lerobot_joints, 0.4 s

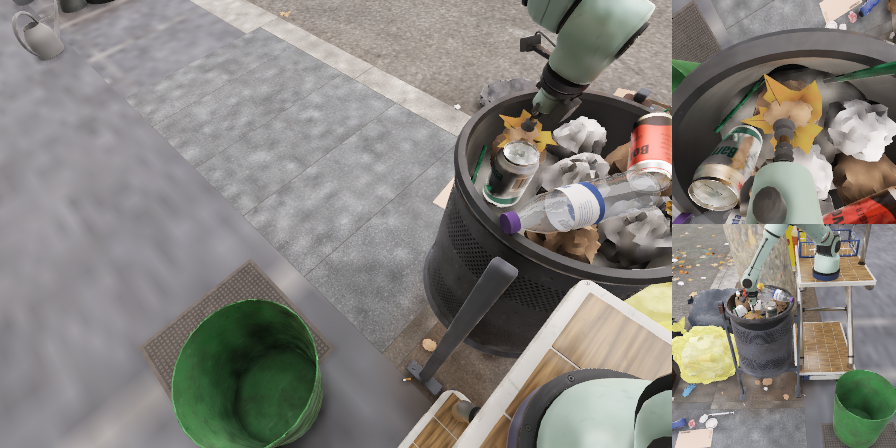R joints 37 50 -20 102 47 30 99, 564 -501 903, 17 -4 -99, -18 -98 0, 0. Camera 420 77 1368, 44 -34 -83, -69 -72 -7
{"j1.pos": 37.4, "j2.pos": 49.7, "j3.pos": -20.2, "j4.pos": 102.5, "j5.pos": 47.1, "j6.pos": 29.8, "j7.pos": 99.2, "grip.pos": 0}

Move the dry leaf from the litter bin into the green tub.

{"j1.pos": 37.9, "j2.pos": 50.7, "j3.pos": -19.5, "j4.pos": 102.2, "j5.pos": 47.8, "j6.pos": 29.0, "j7.pos": 98.5, "grip.pos": 0}
